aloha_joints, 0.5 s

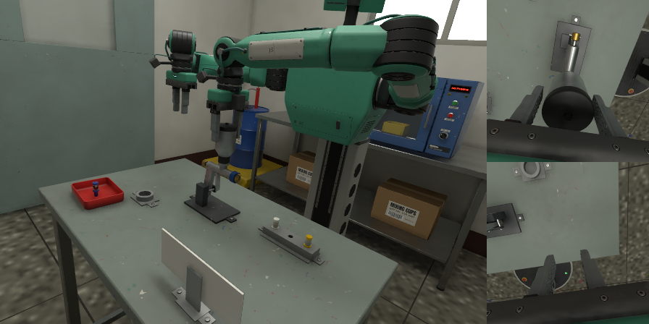R joints 89 66 -77 117 95 -101 52, 496 -337 259, 1 0 -100, 0 -100 0, 36. L joints 104 10 -98 91 104 -84 -9, 544 -61 241, -1 1 -100, -100 -2 1, 69. Torso joints 635. Base. Camera 1076 467 436, -72 -61 -34, -67 73 10
[1.810, 0.171, -1.716, 1.595, 1.810, -1.470, -0.162, 0.63, 1.562, 1.156, -1.350, 2.050, 1.659, -1.754, 0.902, 0.33, 0.635, 0.000, 0.000, 0.000]

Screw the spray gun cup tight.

[1.875, 0.161, -1.793, 1.596, 1.874, -1.402, 0.892, 0.63, 1.563, 1.155, -1.349, 2.049, 1.660, -1.756, 0.902, 0.33, 0.634, 0.000, 0.000, 0.000]
